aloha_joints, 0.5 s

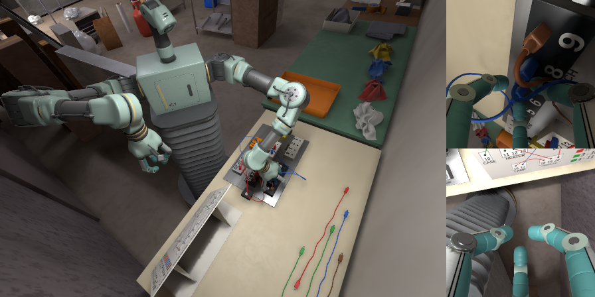R joints 126 30 -104 105 -93 106 -53, 436 -120 401, 0 0 -100, 0 -100 0, 23, tips 0 -19 146, 17 9 147, -17 10 147. L joints 95 34 -136 105 -138 94 -45, 460 345 63, 4 53 -85, -7 -84 -53, 31, tips 0 21 145, 21 -13 148, -21 -13 148. Torso joints 441. Base. Camera 858 49 947, -59 8 -80, 27 96 -10
[1.666, 0.596, -2.365, 1.839, -2.411, 1.638, -0.784, 0.22, 0.000, 0.021, 0.145, 0.021, -0.013, 0.148, -0.021, -0.013, 0.148, 2.202, 0.524, -1.811, 1.829, -1.616, 1.851, -0.928, 0.16, 0.000, -0.019, 0.146, 0.017, 0.009, 0.147, -0.017, 0.010, 0.147, 0.441, 0.000, 0.000, 0.000]

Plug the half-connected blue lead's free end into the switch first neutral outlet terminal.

[1.696, 0.869, -2.206, 1.843, -2.169, 1.397, -1.028, 0.20, 0.000, 0.022, 0.147, 0.019, -0.011, 0.147, -0.018, -0.011, 0.147, 2.202, 0.524, -1.811, 1.829, -1.616, 1.851, -0.927, 0.16, 0.000, -0.019, 0.146, 0.017, 0.009, 0.147, -0.017, 0.010, 0.147, 0.441, 0.000, 0.000, -0.001]
